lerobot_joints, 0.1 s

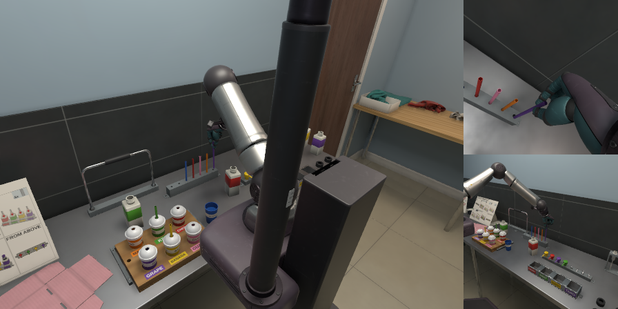R joints 11 61 -32 75 -97 -39 95, 655 -263 187, 0 0 -100, 100 0 0, 0, tips 15 39 125, 16 57 126, 7 44 67, -10 40 60, -21 40 54. Torso joints 815. Base. Camera -253 426 828, 64 -57 -52, -64 -77 5
{"j1.pos": 11.3, "j2.pos": 60.7, "j3.pos": -31.8, "j4.pos": 75.2, "j5.pos": -96.8, "j6.pos": -38.7, "j7.pos": 94.5, "grip.pos": 0, "thumb_x.pos": 15.2, "thumb_y.pos": 39.3, "thumb_z.pos": 124.7, "index_x.pos": 16.3, "index_y.pos": 57.4, "index_z.pos": 125.9, "middle_x.pos": 6.6, "middle_y.pos": 43.5, "middle_z.pos": 67.3, "ring_x.pos": -9.9, "ring_y.pos": 39.9, "ring_z.pos": 59.7, "little_x.pos": -21.2, "little_y.pos": 39.6, "little_z.pos": 54.2, "t1.pos": 815.3, "forward.pos": 0.0, "left.pos": 0.0, "turn_left.pos": 0.0}

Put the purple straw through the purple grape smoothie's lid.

{"j1.pos": 8.4, "j2.pos": 55.5, "j3.pos": -33.8, "j4.pos": 79.6, "j5.pos": -99.1, "j6.pos": -39.6, "j7.pos": 96.4, "grip.pos": 0, "thumb_x.pos": 15.3, "thumb_y.pos": 44.5, "thumb_z.pos": 122.5, "index_x.pos": 16.3, "index_y.pos": 52.0, "index_z.pos": 123.8, "middle_x.pos": 6.6, "middle_y.pos": 44.5, "middle_z.pos": 66.3, "ring_x.pos": -9.9, "ring_y.pos": 41.4, "ring_z.pos": 59.2, "little_x.pos": -21.0, "little_y.pos": 40.1, "little_z.pos": 53.5, "t1.pos": 815.3, "forward.pos": 0.0, "left.pos": -0.1, "turn_left.pos": 0.0}
